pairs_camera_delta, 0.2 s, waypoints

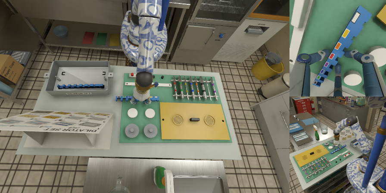R -27 19 772, -10 38 92, 3 93 -37, 45, tips 0 -34 147, 24 15 146, -24 16 146. Base. Camera 732, 8 -41 -91

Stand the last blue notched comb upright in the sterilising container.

position x=+0 y=+0 z=+0 rotation rx=+0.5 ry=+0.1 rz=+0.0 grip=+4 thumb thumb_x=+0 thumb_y=+1 thumb_z=+0 index index_x=+5 index_y=+1 index_z=+1 middle middle_x=-3 middle_y=+1 middle_z=+0 | base forward=+0 left=+0 turn_left=+0.0
